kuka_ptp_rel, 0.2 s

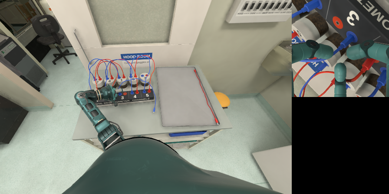R joints -35 35 69 -78 -106 -62, 607 121 960, 60 -41 -69, 15 90 -41, 23, tips 0 -20 137, 17 10 136, -17 10 136. Torso joints 685. Base. Head -8 54. Camera 102 -11 1570, 58 -8 -81, -14 -99 0

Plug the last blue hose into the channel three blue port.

PTP_REL {A1 -2.87, A2 -0.50, A3 9.54, A4 -3.50, A5 -3.85, A6 -8.88}
GRIP(25.5)
SET_middle({middle_x 1.4, middle_y -0.7, middle_z 0.3})
